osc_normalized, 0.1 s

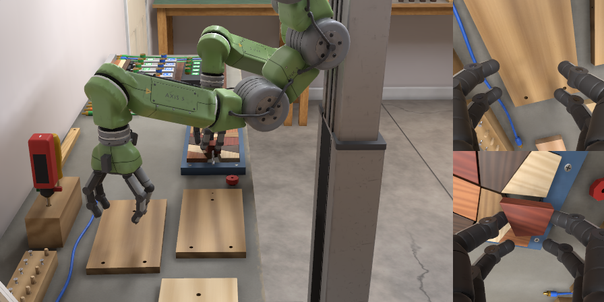R 231 -75 72, 8 12 -99, -31 95 9, 44, tips 19 -29 147, 18 31 147, -18 25 146, -18 -25 146. L 396 317 90, 0 0 -100, -96 29 0, 65, tips 19 40 146, 18 -41 147, -18 -41 147, -18 41 147. Base. Camera 189 1386 679, -1 -92 -40, -100 1 0

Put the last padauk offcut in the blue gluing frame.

[0.002, 0.001, -0.012, 0.015, -0.036, -0.013, 0.55, 0.000, 0.000, 0.000, 0.000, 0.000, 0.000, 0.000, 0.000, 0.000, 0.000, 0.000, 0.000, 0.000, 0.000, 0.000, 0.000, 0.000, 0.000, -0.02, 0.000, 0.000, 0.000, 0.000, 0.000, 0.000, 0.000, 0.000, 0.000, 0.000, 0.000, 0.000, 0.000, 0.000, 0.000]
